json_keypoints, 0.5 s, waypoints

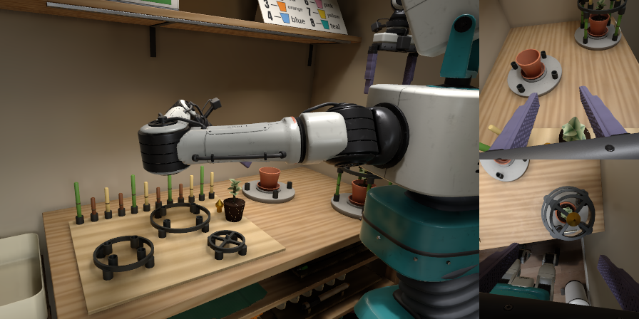R 440 -160 431, 0 0 -100, 0 -100 0, 128. L 510 291 200, 31 -74 -60, -92 -39 0, 66. Base. Camera -413 571 483, 92 -28 -28, -28 -96 5
{"right": {"points": [439.7, -160.5, 551.4, 439.7, -86.3, 431.5, 439.7, -234.3, 431.3]}, "left": {"points": [472.9, 379.8, 271.9, 470.7, 274.8, 199.7, 550.0, 308.2, 200.0]}, "base": [0.0, 0.0, 0.000]}

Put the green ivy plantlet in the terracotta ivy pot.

{"right": {"points": [440.0, -160.2, 551.3, 440.0, -86.2, 431.3, 440.0, -234.2, 431.3]}, "left": {"points": [450.7, 441.3, 222.4, 434.4, 335.5, 153.3, 517.5, 357.7, 153.1]}}
